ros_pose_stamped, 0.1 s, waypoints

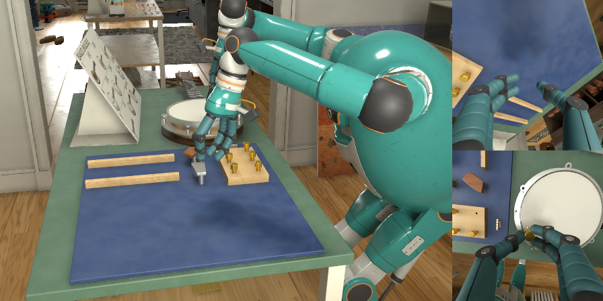R 482 -74 148, 17 6 -98, 25 -97 -2, 8, tips 0 -12 145, 12 12 146, -12 13 146. L 540 321 135, 30 4 -95, 67 71 24, 28, tips 0 23 146, 12 -22 147, -12 -22 147. Base. Camera 601 1279 568, -9 -91 -41, -99 10 0
right_pose: {position: {x: 0.4824, y: -0.0742, z: 0.1484}, orientation: {x: -0.988, y: -0.126, z: -0.091, w: 0.019}}
right_gripper: {position: 0.0075}
right_thumb: {thumb_x: 0.0000, thumb_y: -0.0120, thumb_z: 0.1449}
right_index: {index_x: 0.0115, index_y: 0.0124, index_z: 0.1459}
right_middle: {middle_x: -0.0115, middle_y: 0.0128, middle_z: 0.1462}
left_pose: {position: {x: 0.5401, y: 0.3210, z: 0.1347}, orientation: {x: 0.375, y: 0.914, z: 0.077, w: 0.131}}
left_gripper: {position: 0.0280}
left_thumb: {thumb_x: 0.0000, thumb_y: 0.0234, thumb_z: 0.1457}
left_index: {index_x: 0.0115, index_y: -0.0219, index_z: 0.1466}
left_middle: {middle_x: -0.0115, middle_y: -0.0216, middle_z: 0.1466}
base: {forward: 0.0000, left: 0.0000, turn_left: 0.000}

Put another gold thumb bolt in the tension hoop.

right_pose: {position: {x: 0.4811, y: -0.1194, z: 0.1483}, orientation: {x: -0.941, y: -0.328, z: -0.085, w: -0.002}}
right_gripper: {position: 0.0000}
right_thumb: {thumb_x: 0.0000, thumb_y: -0.0004, thumb_z: 0.1399}
right_index: {index_x: 0.0115, index_y: 0.0039, index_z: 0.1429}
right_middle: {middle_x: -0.0115, middle_y: 0.0032, middle_z: 0.1425}
left_pose: {position: {x: 0.5361, y: 0.3133, z: 0.1336}, orientation: {x: 0.371, y: 0.917, z: 0.076, w: 0.129}}
left_thumb: {thumb_x: 0.0000, thumb_y: 0.0228, thumb_z: 0.1459}
left_index: {index_x: 0.0115, index_y: -0.0221, index_z: 0.1470}
left_middle: {middle_x: -0.0115, middle_y: -0.0216, middle_z: 0.1467}
base: {forward: -0.0001, left: -0.0007, turn_left: -0.001}
